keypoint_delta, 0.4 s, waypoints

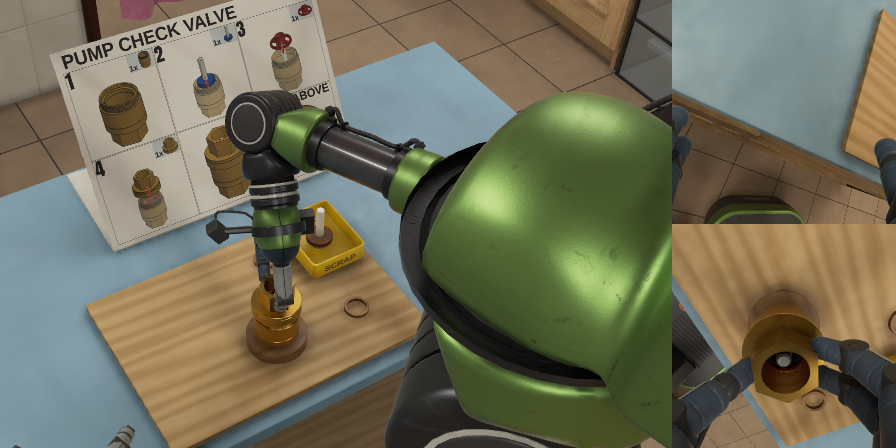R -34 1008 866, 0 100 0, -22 0 98, 35, tips 0 -26 144, 12 27 146, -12 27 146. L -240 1028 582, -20 81 56, 59 -35 72, 126, tips 0 75 145, 12 -74 147, -12 -74 147. Camera 1128, 3 71 70, 100 -4 0

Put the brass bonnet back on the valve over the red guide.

R500502500497499514503499486t500528489i500474491m500474491 L500500500501500499500500499
